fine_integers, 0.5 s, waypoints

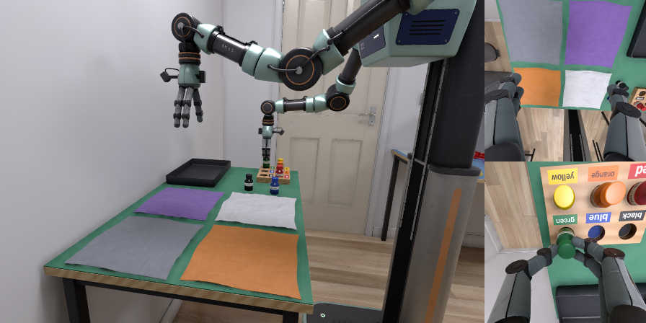R 438 -465 95, 0 0 -100, 0 100 0, 18, tips 0 -18 145, 12 17 146, -12 18 147. L 613 125 315, 0 0 -100, 0 -100 0, 126, tips 0 75 145, 12 -74 147, -12 -74 147. Base. Camera 341 850 386, 16 -96 -24, -98 -17 2
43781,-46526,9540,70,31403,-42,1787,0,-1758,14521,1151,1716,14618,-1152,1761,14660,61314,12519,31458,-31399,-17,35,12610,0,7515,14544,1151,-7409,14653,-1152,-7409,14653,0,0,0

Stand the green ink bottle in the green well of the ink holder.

43781,-46474,8330,-66,31411,-14,337,0,-594,14105,1151,860,14331,-1152,789,14340,61303,12509,31467,-31401,-18,16,12610,0,7516,14543,1152,-7409,14652,-1151,-7409,14652,1,-1,2
